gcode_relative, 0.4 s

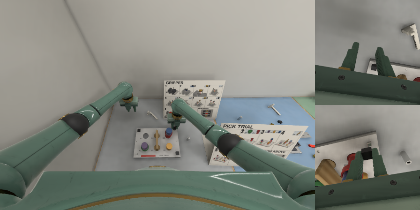R 409 -117 68, -17 0 -99, 1 -100 -1, 19. L 518 184 118, 0 1 -100, -1 -100 -1, 35. Base. Head 0 53. Camera 97 0 738, 60 0 -80, 0 -100 0

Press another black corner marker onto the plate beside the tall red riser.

T1 G91 G1 X0.0 Y-1.5 Z-7.9 A-0.5 B0.0 C0.0 S9.3
